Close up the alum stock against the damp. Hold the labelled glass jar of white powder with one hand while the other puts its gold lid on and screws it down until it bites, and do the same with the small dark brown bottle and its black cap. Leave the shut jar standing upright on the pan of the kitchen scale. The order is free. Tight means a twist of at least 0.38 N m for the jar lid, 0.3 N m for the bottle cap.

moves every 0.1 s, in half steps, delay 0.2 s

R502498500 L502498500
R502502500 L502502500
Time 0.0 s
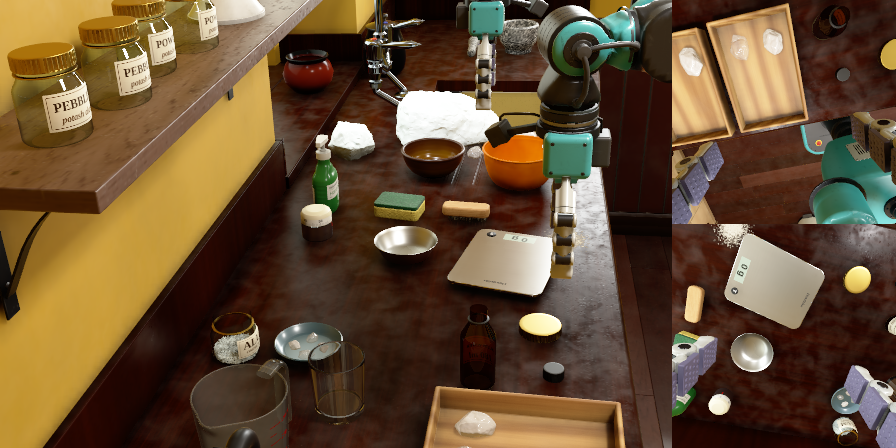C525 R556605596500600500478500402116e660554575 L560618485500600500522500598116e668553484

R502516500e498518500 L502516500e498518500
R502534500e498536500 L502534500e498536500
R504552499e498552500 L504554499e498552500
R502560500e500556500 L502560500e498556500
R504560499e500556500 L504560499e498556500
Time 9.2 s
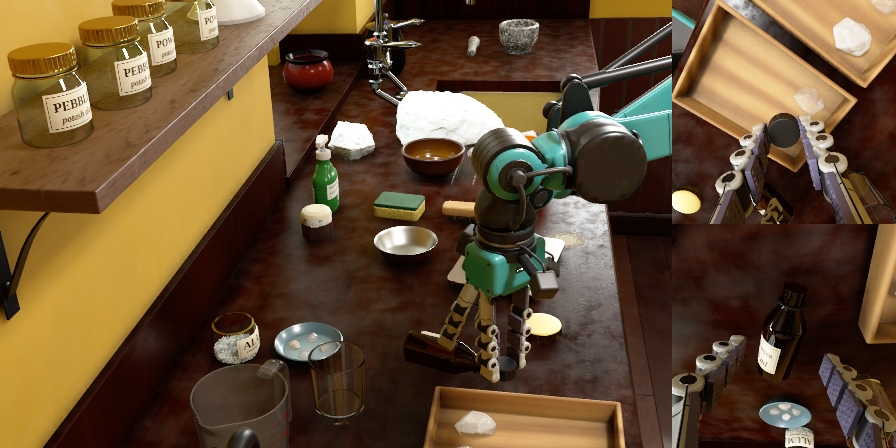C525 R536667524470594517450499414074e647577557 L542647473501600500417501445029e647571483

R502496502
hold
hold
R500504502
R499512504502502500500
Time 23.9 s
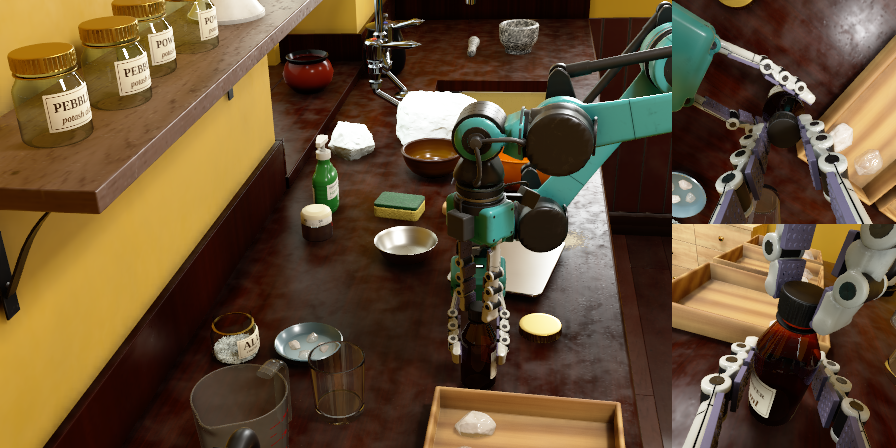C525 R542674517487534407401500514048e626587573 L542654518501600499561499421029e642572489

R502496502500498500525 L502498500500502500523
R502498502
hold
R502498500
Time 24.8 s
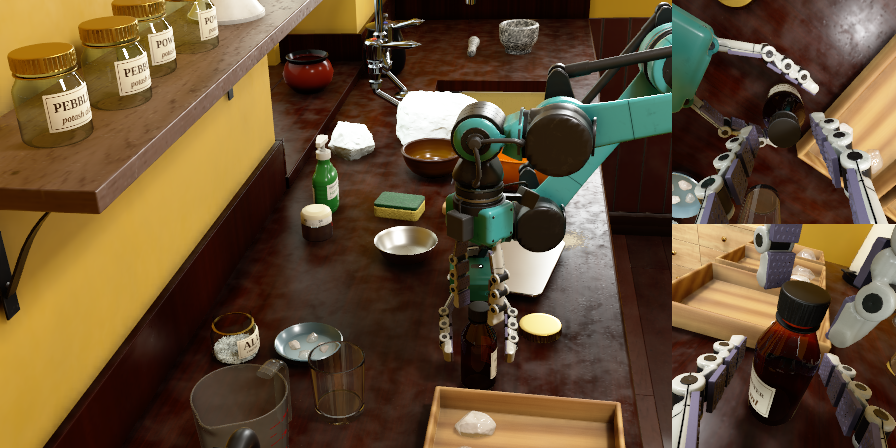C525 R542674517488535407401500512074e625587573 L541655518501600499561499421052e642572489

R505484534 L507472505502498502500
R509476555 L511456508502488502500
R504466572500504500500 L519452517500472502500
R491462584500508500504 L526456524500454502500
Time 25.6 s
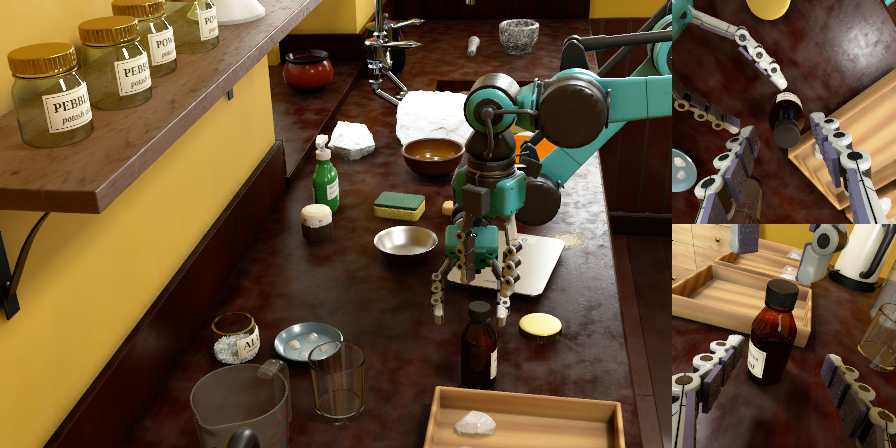C525 R538667535482535408402500519081e629584579 L547646523499600500583501445052e648571488

R360498549502540500500 L550534549500400500500
R351500546504542499503 L552538548500398500515
R349500547504544497500 L551540551500398500500
R349502547504544499503 L553540550502398500515
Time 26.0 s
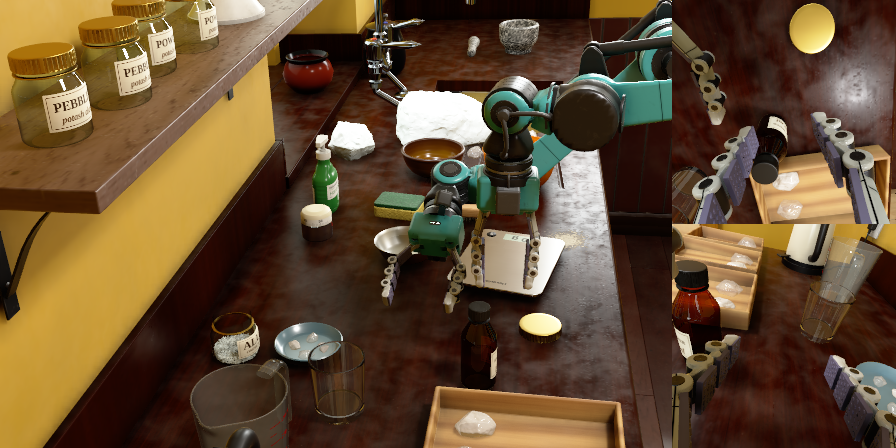C525 R516666544464536414408501539087e624588582 L554652531499600499600501497067e651571487

R349502547504544499500 L551540551502400500500
R349502547504544499503 L550540549502400500509
R353504542502544500500 L548542547502402500500
R360510537502542500500 L548544545500406498500
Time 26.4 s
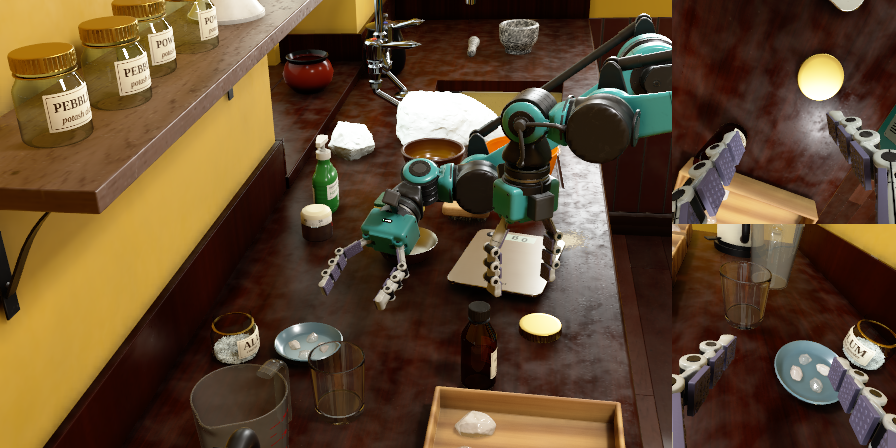C525 R491667552446539426419501559093e617595582 L563659540499600499585501552088e653570487

R379518526502538500500 L543546540500414498500
R401526512502532500500 L536548535500424498500
R429530501502524502500 L528544526502440500500
R456528493502516502500 L519534517502458500500
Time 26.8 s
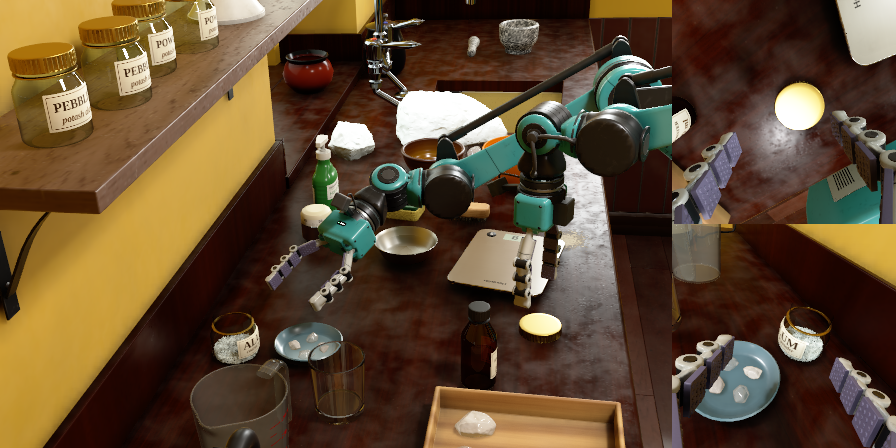C525 R470670557432540439434501575093e609603582 L570667547500600499549502587087e652571488

R478520491 L511522508502476500500
hold
L504502501
R502496498500502500500
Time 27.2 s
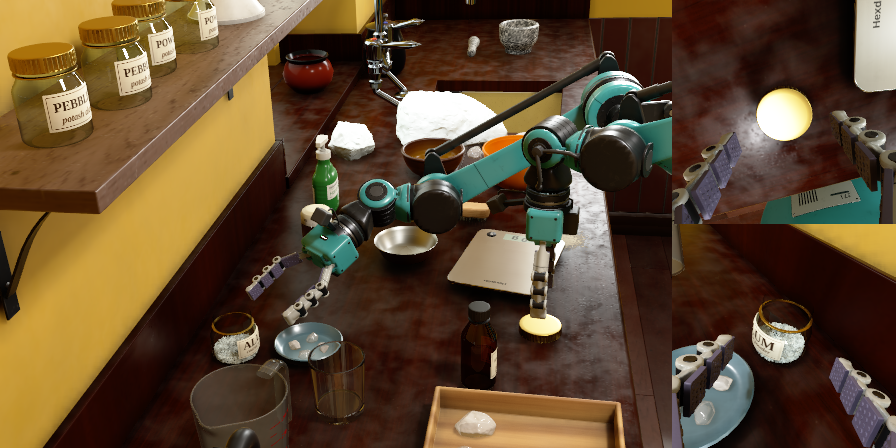C525 R464675557428540444439500579093e605607580 L572672549500600499532501595087e650571490

hold
hold
R495502493 L502502498
R485506484 L502508498
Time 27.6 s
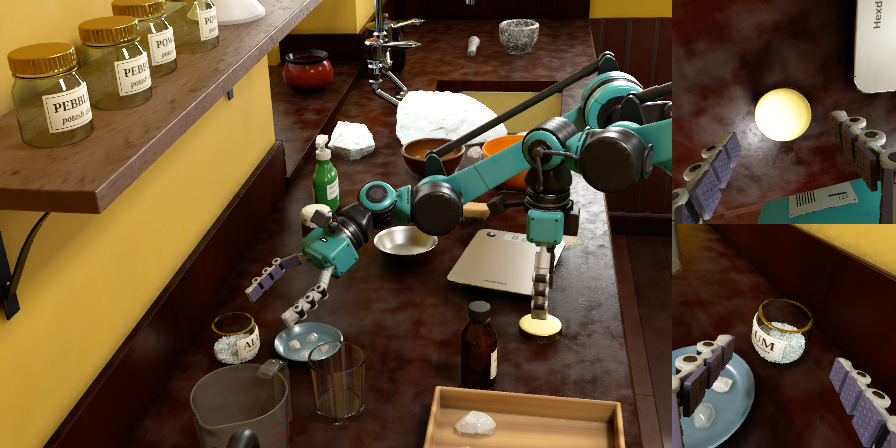C525 R464675556427540445439500580093e606607580 L572672549500600499531501595087e650571490

R469516471 L500520498
R453524459 L500530498
R446528452 L500538498
R444530452 L502542498
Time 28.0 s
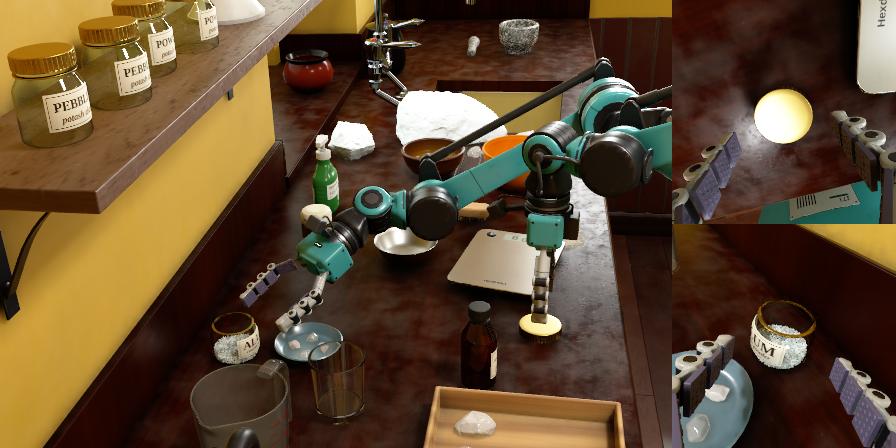C525 R459677553427540445439500580093e602611578 L572675549500600499531501595087e649571491

R453524459 L502536500
R462518468 L502528500
R476510478 L502518500
R486506486500500500469 L502510500502500500468
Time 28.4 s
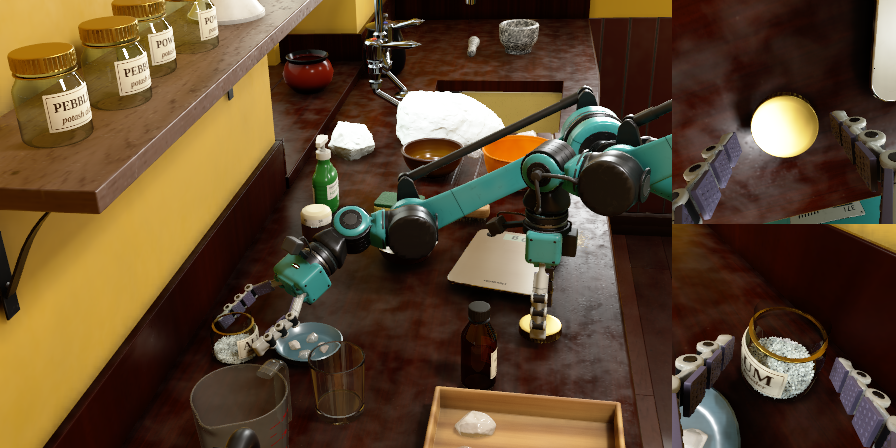C525 R451682546427541444439500579093e598619576 L572682549500600499531501595087e647571492

L502504500
hold
R500496500
hold
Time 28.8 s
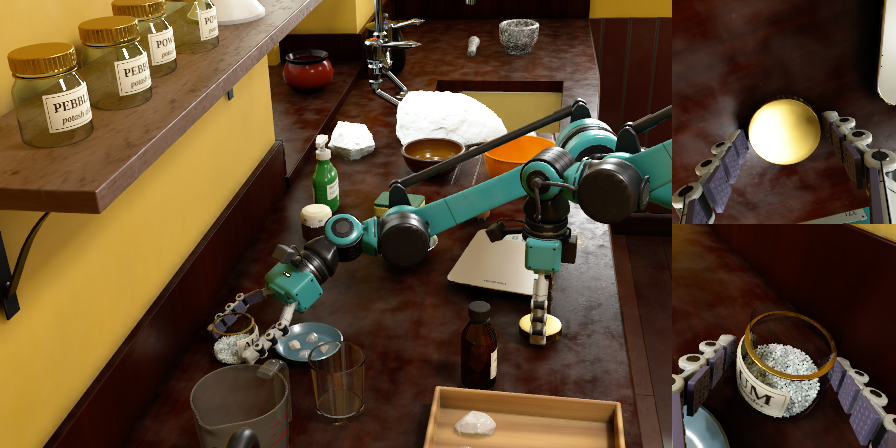C525 R448683544428541444439500579073e595624575 L572684549500600500531500595066e645572493

hold
R502494500
R504486501
R509476505
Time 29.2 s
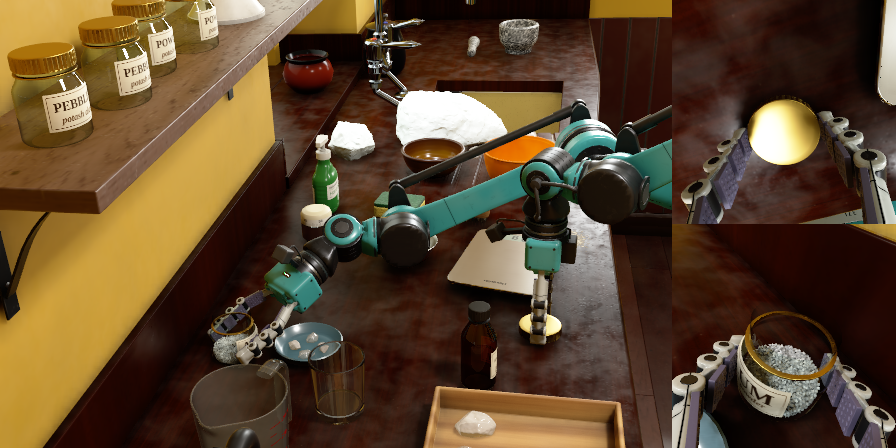C525 R448683544428541444439500579073e595624575 L572684549500600500531500595065e645572493

R523460515
R539448528500498500500
R563442549
R582444566500496500500
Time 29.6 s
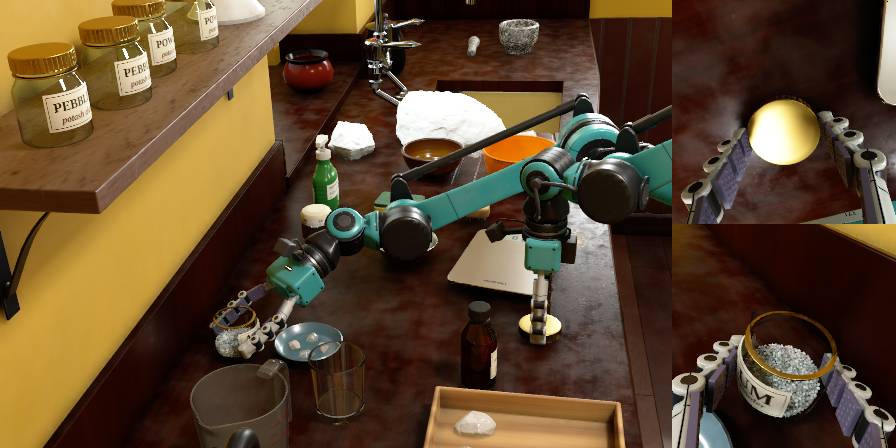C525 R450680545427541445439500580073e596622575 L572684549500600500531500595065e645572493

R600452577500494500500
R608460580500494500500
R618470576500492500500
R625480571500492500500
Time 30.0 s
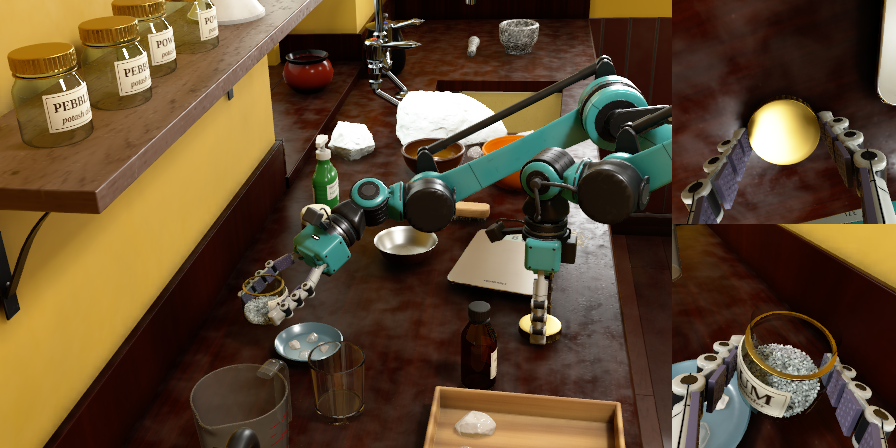C525 R465671557429541443438500578073e607605581 L572684549500600500531500595065e645572493

R632488566500492500500
R636492563
R637494561500494500500
R637496559500492500500 L502496500
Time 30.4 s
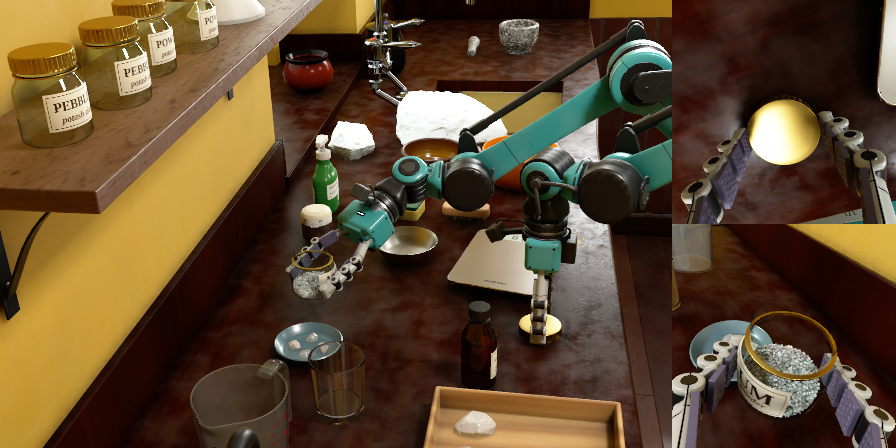C525 R483669568430540441435500576073e616596584 L572684549500600500531500595065e645572493

R635498559 L502488500
R635498559500492498500 L502476502500498500500
R637496561502492498500 L501456508500488500500
R637496561502492498500 L501442518500474500500
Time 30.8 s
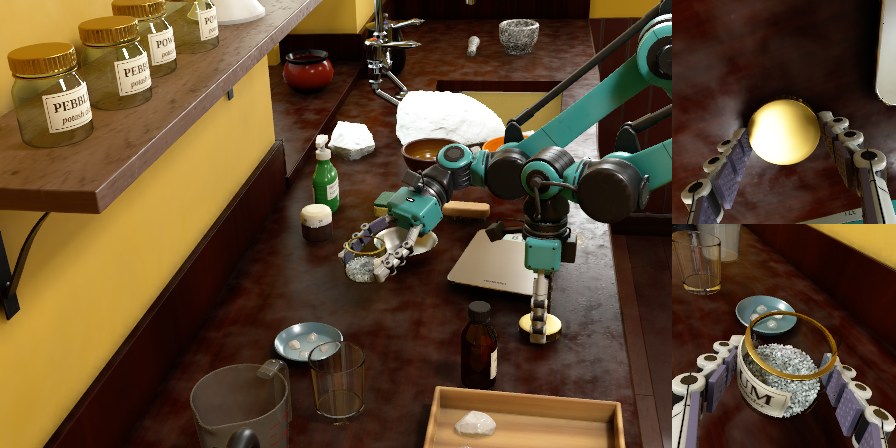C525 R505669578432540439433500574073e628587588 L572683549500600500531500595065e645572493

R639498559 L499430535500454500500
R638500555500494500500 L496426549500438500500
R639504546500492500500 L494426562500424500500
R640508540 L493426570500414502500
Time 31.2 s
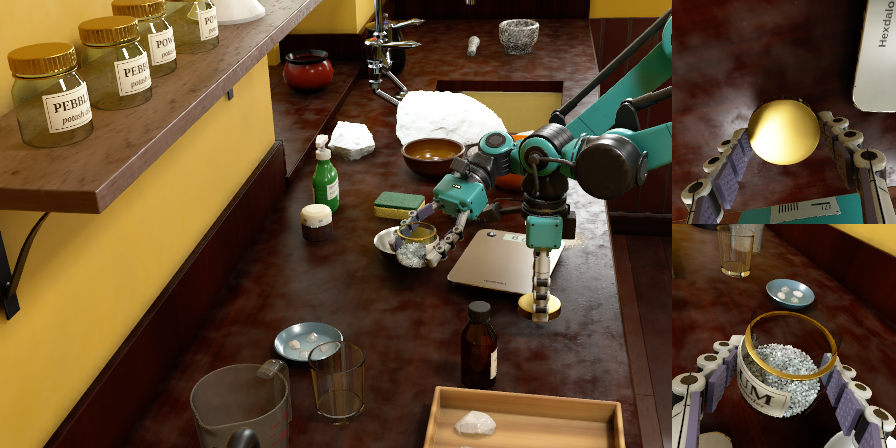C525 R531669589434541437430500572073e641580591 L571673554500600500510500599065e648571492

R639514530500492498500 L494428574500410502500
R634518525500494498500 L494432578500406502500
R614524518500494498500 L495440580500406500500
R591530514 L491450584502404500500
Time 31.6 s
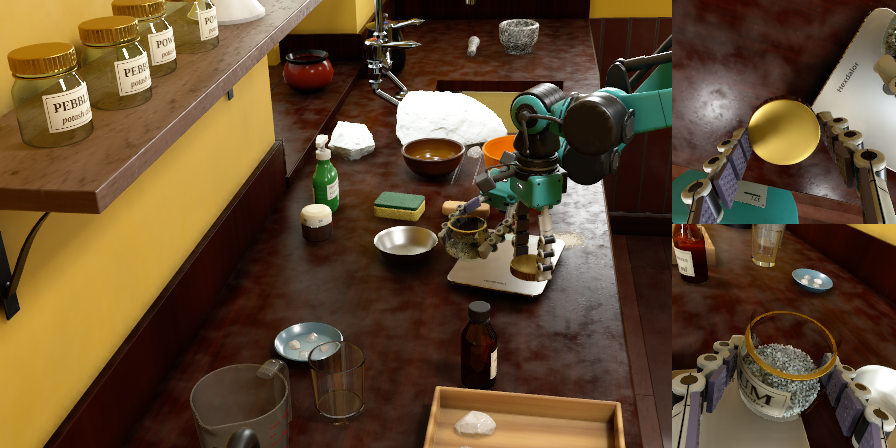C525 R553671595436540434428500569073e650577593 L570661566500600499461501592065e645572495

R558534509 L490464591502404500500
R533532505 L491476595502404500500
R514524502 L491488597502408500500
R506514501502498500500 L493498592500412502500
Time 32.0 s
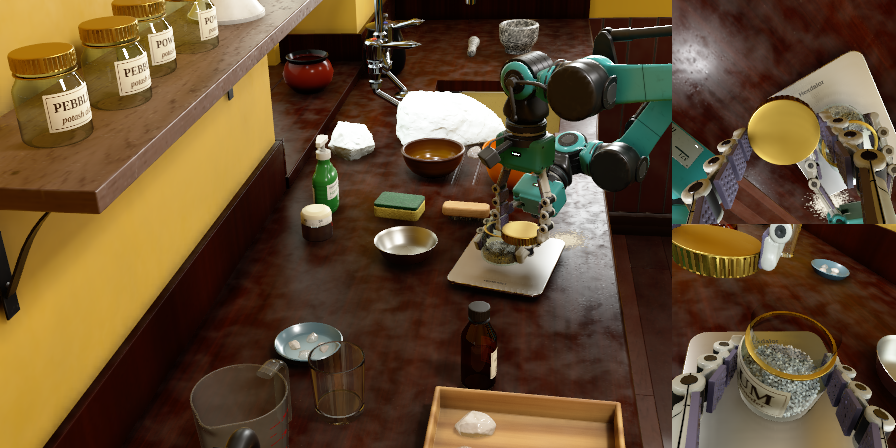C525 R565676597437540433427500568073e652577595 L569655579500600499423501564065e641573501

L495508580500422502500
L496516563502434502500
L498518541502454500500
L499518520502472500500
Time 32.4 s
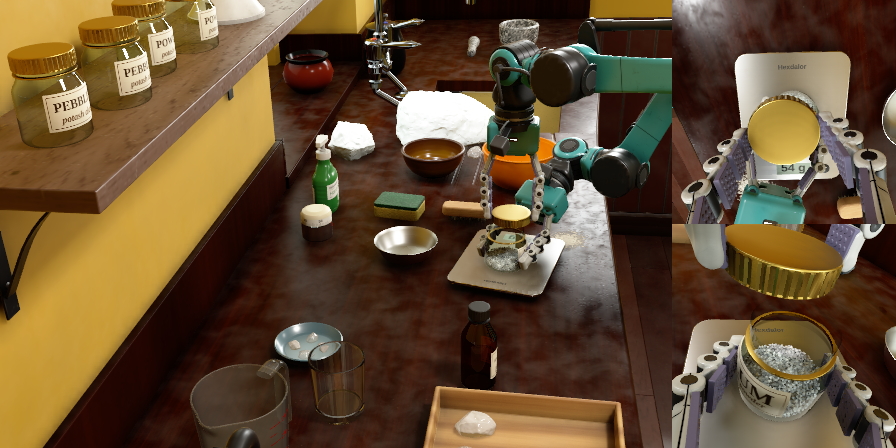C525 R566679598438541433426500568073e650579597 L567655594500600499402500520065e635577511

L501512506
hold
hold
hold
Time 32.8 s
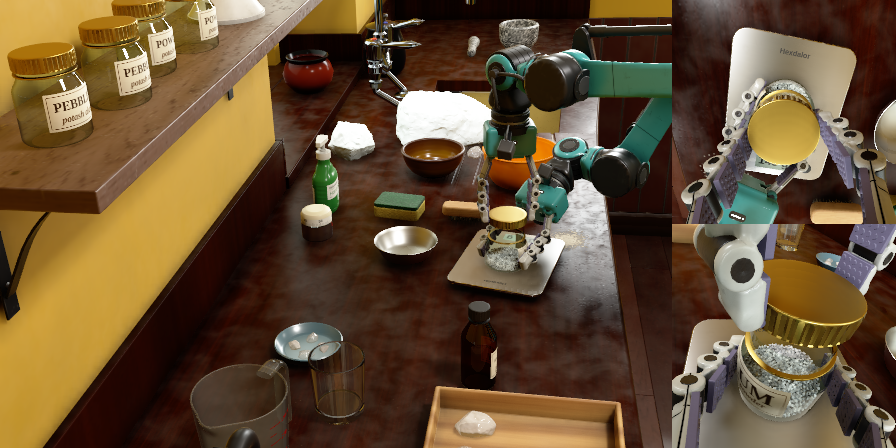C525 R566679598438541433426500568073e650579597 L567658598500600500400500504065e633580515

hold
hold
L501496496
hold
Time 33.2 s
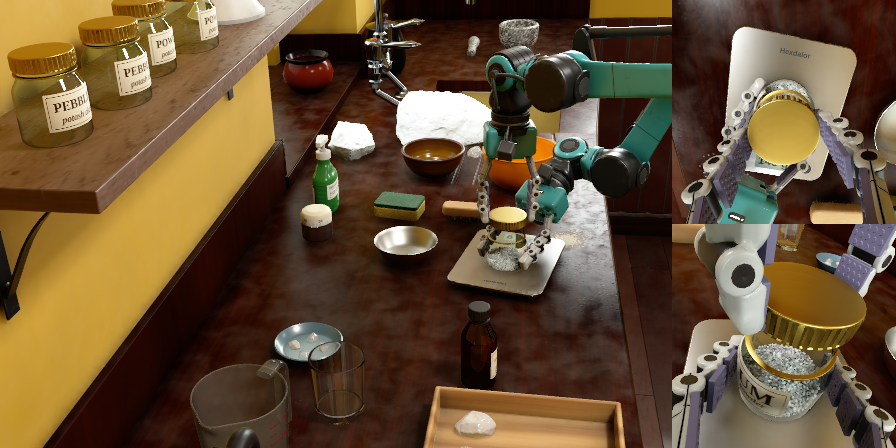C525 R566679598438541433426500568073e650579597 L567658599500600500400500504065e633580515

hold
L499500496
L500504498
L500510498
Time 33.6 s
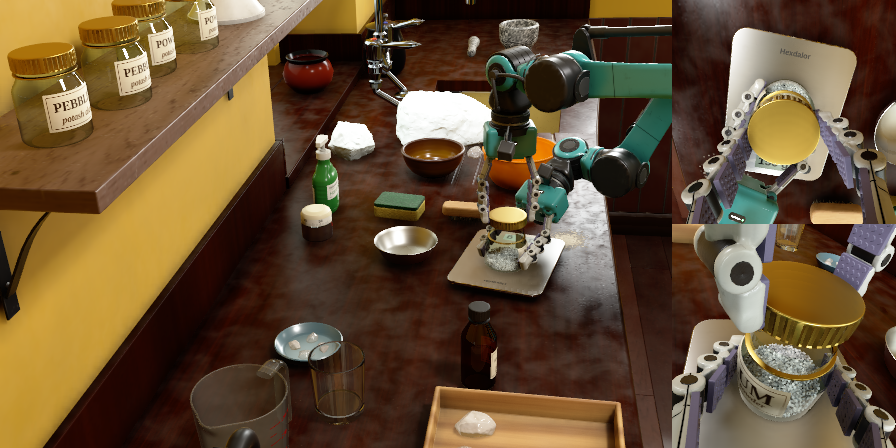C525 R566679598438541433426500568073e650579597 L567658598500600500400500504065e633580515

L500514498
L502516498
L502516498
L502514498
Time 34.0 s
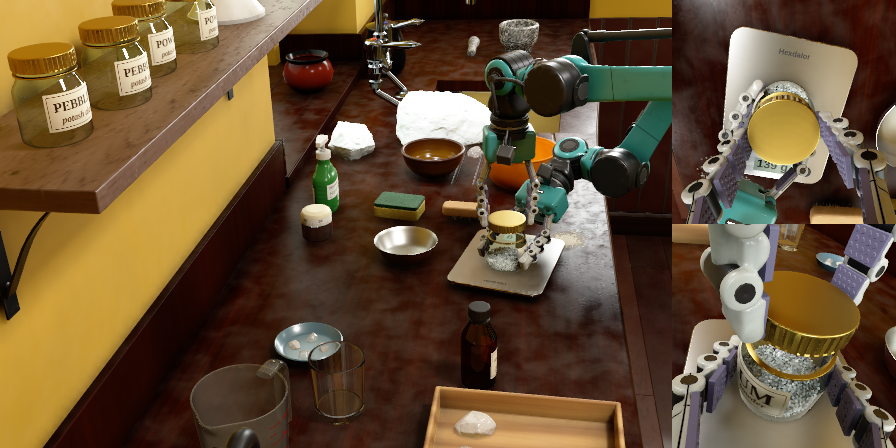C525 R566679598438541433426500568073e650579597 L566661598500600500400500504065e632580516

L502514498500498502500
L502508498
L502496498
hold
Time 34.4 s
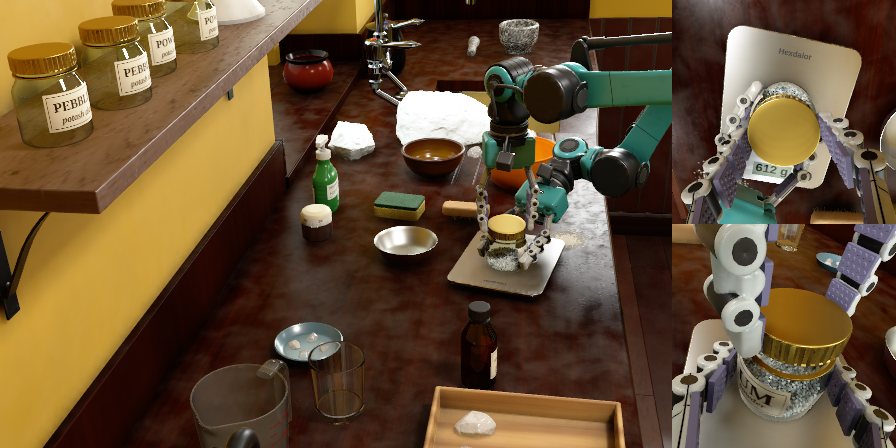C525 R566679598438541433426500568074e650579598 L566663598500600500400500503066e632580516

hold
hold
L502494498
L502500498
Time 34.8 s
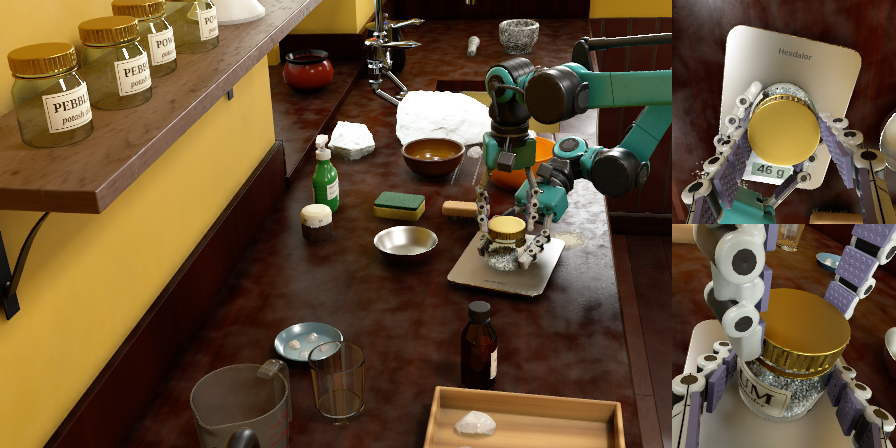C525 R566679598438541433426500568073e650579597 L566663598500600500400500503065e632580516

L502504498500506500500
L502504498500528500500
L502502498500556500500
L502502498502586500500
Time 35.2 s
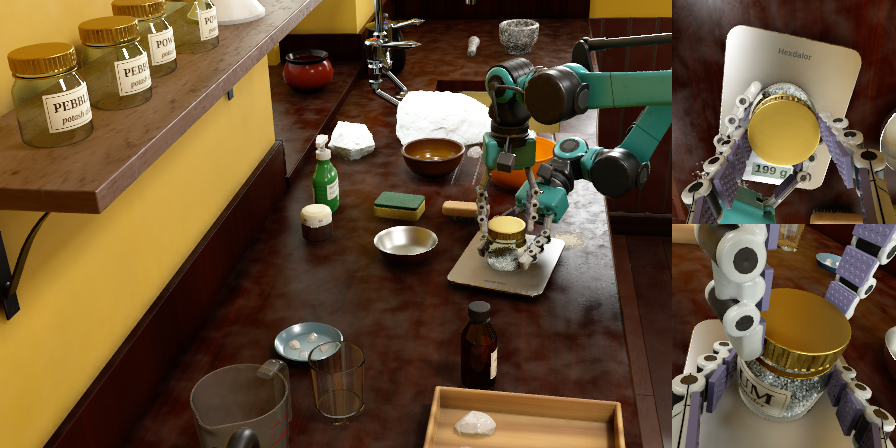C525 R566679598438541433426500568073e650579597 L566663598500600500400500504065e632580516

L502502498502608500500
L502500498502622500500
L502500498500626500500
L502500498500628498500
